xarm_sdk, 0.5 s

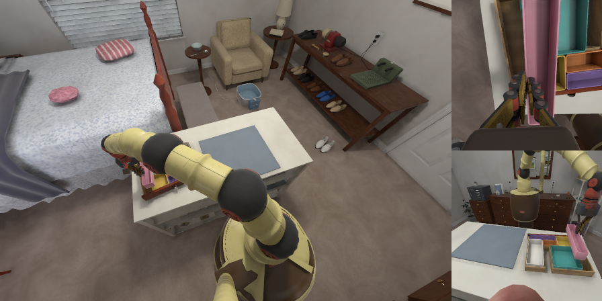R 603 449 177, 1 0 -100, -4 -100 0, 2. Camera 42 167 1022, 50 -22 -84, -39 -92 0
arm.set_servo_cartesian([603.2, 449.1, 176.7, 179.9, -0.4, -2.1])
arm.set_gripper_position(16)

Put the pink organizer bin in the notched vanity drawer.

arm.set_servo_cartesian([610.7, 481.0, 138.0, 180.2, -0.8, 3.4])
arm.set_gripper_position(0)
